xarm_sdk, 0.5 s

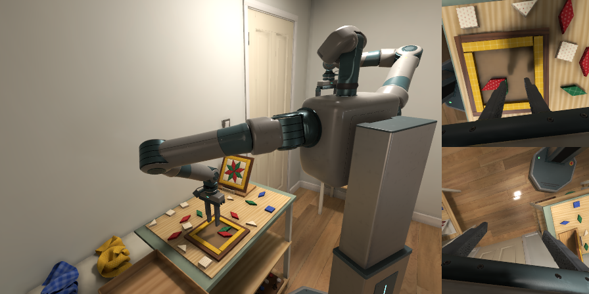R 489 -410 532, 0 0 -100, 0 100 0, 128. L 377 411 76, 0 1 -100, 88 48 0, 42. Base. Camera -470 687 763, 88 -36 -32, -39 -92 -6
right.set_servo_cartesian([488.6, -409.5, 531.7, 180.0, -0.1, 179.9])
right.set_gripper_position(850)
left.set_servo_cartesian([376.6, 410.7, 76.0, -180.0, -0.4, 118.4])
left.set_gripper_position(277)
base.move(0.0, 0.0, 0.0)

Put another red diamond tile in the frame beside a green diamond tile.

right.set_servo_cartesian([488.9, -409.0, 531.7, 180.0, 0.0, 180.0])
left.set_servo_cartesian([423.4, 541.5, 75.6, -179.9, 0.1, 127.0])
base.move(0.1, 0.1, 0.0)
